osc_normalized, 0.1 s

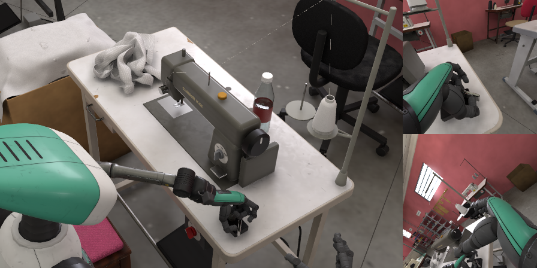R 543 -265 312, 20 98 1, 98 -20 8, 96, tips 15 -12 123, 21 106 124, 4 106 125, -13 107 122, -28 104 102. L 601 18 36, 10 -52 -85, -98 9 -17, 21, tips 17 -22 106, 17 -71 108, 6 -43 74, -10 -40 66, -21 -39 59. Camera -93 -698 1315, 43 58 -69, 82 -57 4

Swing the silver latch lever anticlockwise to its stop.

[0.001, 0.002, 0.000, 0.000, 0.000, 0.000, -1.00, 0.000, 0.000, 0.000, 0.000, 0.000, 0.000, 0.000, 0.000, 0.000, 0.000, 0.000, 0.000, 0.000, 0.000, 0.000, 0.000, -0.010, -0.001, 0.000, 0.000, 0.000, 0.58, 0.000, 0.000, 0.000, 0.000, 0.000, 0.000, 0.000, 0.000, 0.000, 0.000, 0.000, 0.000, 0.000, 0.000, 0.000]
